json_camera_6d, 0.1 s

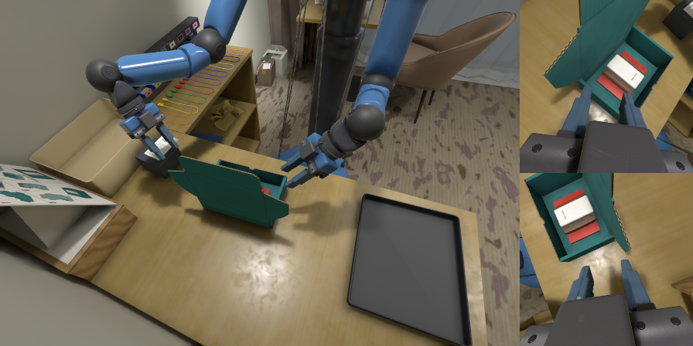R -264 -66 680, 45 73 52, -57 68 -46, 40. L 78 7 631, -64 51 57, -18 -83 53, 40. Base. Camera 1543, -8 -58 -81
{"right": {"position": [-0.264, -0.066, 0.680], "rotation": [0.687, 0.093, -0.721, -0.573, 0.680, -0.458], "gripper": 0.040}, "left": {"position": [0.078, 0.007, 0.631], "rotation": [-0.743, -0.238, -0.626, -0.182, -0.829, 0.530], "gripper": 0.040}, "base": [0.000, 0.000, 0.000]}

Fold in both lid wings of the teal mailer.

{"right": {"position": [-0.262, -0.038, 0.663], "rotation": [0.737, 0.031, -0.675, -0.483, 0.722, -0.496], "gripper": 0.040}, "left": {"position": [0.111, 0.043, 0.607], "rotation": [-0.701, -0.451, -0.553, 0.083, -0.821, 0.564], "gripper": 0.040}, "base": [0.000, 0.000, 0.000]}
